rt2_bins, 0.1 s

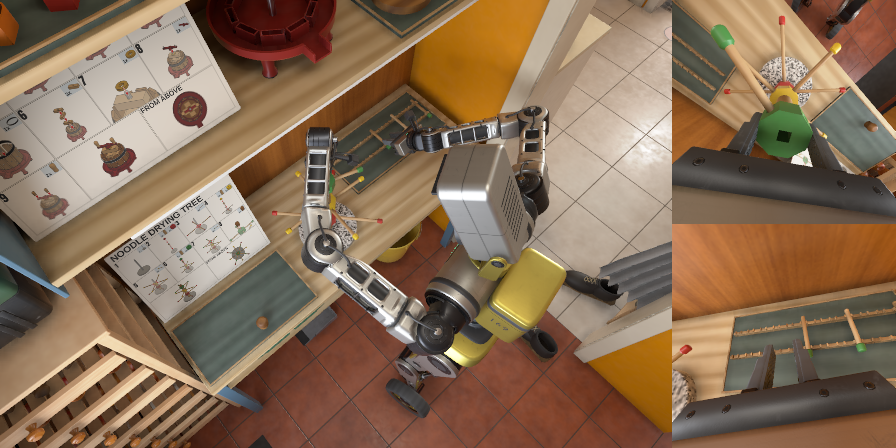R 530 -338 138, 76 -7 -64, -9 -100 -1, 26. L 526 12 306, 0 -1 -100, -32 95 -1, 60. Base. Camera 41 527 1471, 29 -33 -90, -78 -62 -2

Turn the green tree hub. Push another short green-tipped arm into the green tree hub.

0 130 119 117 128 128 124 196 128 128 128 128 129 151 140 128 128 128
